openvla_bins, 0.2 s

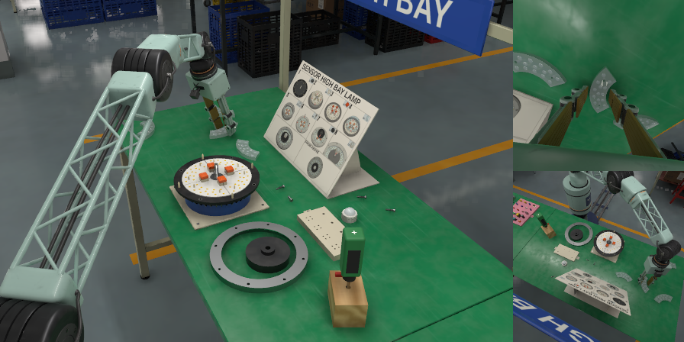R -118 -164 1881, 22 67 70, -72 -37 58, 56. Camera 913, -1 -84 -54

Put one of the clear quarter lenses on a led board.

127 128 128 128 128 128 54
